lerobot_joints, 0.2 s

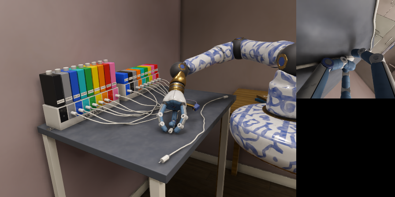R joints 52 87 78 119 -52 49 -63, 389 201 8, -25 68 -69, -25 65 72, 23, tips 0 14 125, 20 11 147, -19 12 147. Torso joints 531. Base. Camera 36 803 352, 57 -76 -31, -81 -59 -4
{"j1.pos": 52.4, "j2.pos": 87.2, "j3.pos": 78.1, "j4.pos": 119.1, "j5.pos": -52.4, "j6.pos": 49.3, "j7.pos": -63.2, "grip.pos": 17, "thumb_x.pos": 0.0, "thumb_y.pos": 14.0, "thumb_z.pos": 125.3, "index_x.pos": 19.6, "index_y.pos": 11.5, "index_z.pos": 146.8, "middle_x.pos": -19.2, "middle_y.pos": 11.8, "middle_z.pos": 147.0, "t1.pos": 530.9, "forward.pos": 0.0, "left.pos": 0.0, "turn_left.pos": 0.0}

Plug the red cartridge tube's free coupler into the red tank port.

{"j1.pos": 52.4, "j2.pos": 87.4, "j3.pos": 77.9, "j4.pos": 119.2, "j5.pos": -52.4, "j6.pos": 49.0, "j7.pos": -63.2, "grip.pos": 15, "thumb_x.pos": 0.0, "thumb_y.pos": 11.7, "thumb_z.pos": 125.0, "index_x.pos": 19.3, "index_y.pos": 12.0, "index_z.pos": 146.9, "middle_x.pos": -19.4, "middle_y.pos": 12.3, "middle_z.pos": 146.9, "t1.pos": 530.6, "forward.pos": 0.1, "left.pos": 0.1, "turn_left.pos": 0.0}
